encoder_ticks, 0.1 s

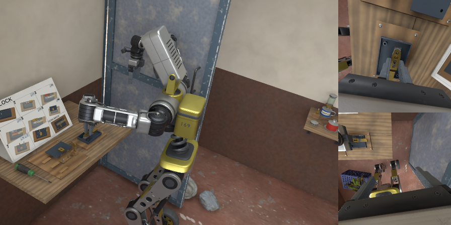R joints 133 52 -97 121 -53 99 -109, 304 -181 1152, 0 0 -100, 0 -100 0, 110. L joints 94 17 -113 86 -84 69 -34, 462 49 868, 0 0 -100, 98 -20 0, 21. Torso joints 413. Base. Camera -237 1425 2005, 16 -83 -53, -95 -27 14
3566,2634,945,3427,1447,3177,810,110,3119,2237,762,3026,1090,2828,1657,21,413,0,0,2048

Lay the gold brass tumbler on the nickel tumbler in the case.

3566,2634,945,3427,1447,3177,810,110,3113,2235,760,3022,1086,2824,1657,0,413,0,0,2048
